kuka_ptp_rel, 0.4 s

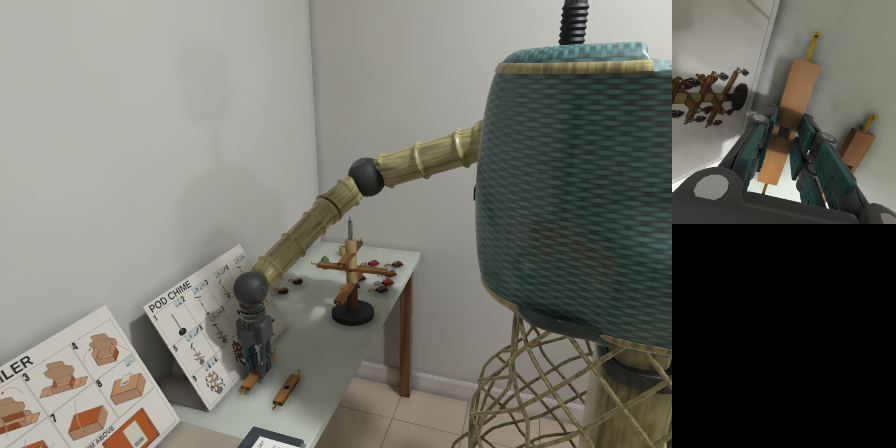R joints 72 9 72 77 76 66 158, 718 137 32, 0 1 -100, -100 -10 0, 25. Torso joints 811. Base. Camera 49 1016 803, 41 -85 -33, -91 -42 -4

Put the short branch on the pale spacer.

PTP_REL {A1 5.54, A2 5.26, A3 -3.75, A4 12.95, A5 -9.32, A6 -1.19, A7 0.50}
GRIP(0.5)
